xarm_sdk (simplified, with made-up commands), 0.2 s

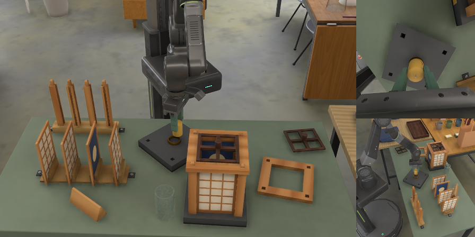R 434 -213 106, 1 0 -100, 67 -74 1, 33. Base. Camera 1502 -703 1013, -73 34 -60, 43 90 -2
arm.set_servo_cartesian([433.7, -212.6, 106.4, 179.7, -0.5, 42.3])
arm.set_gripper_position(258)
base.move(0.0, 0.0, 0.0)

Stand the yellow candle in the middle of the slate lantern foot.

arm.set_servo_cartesian([424.7, -220.6, 97.6, 179.8, 0.0, 44.8])
arm.set_gripper_position(213)
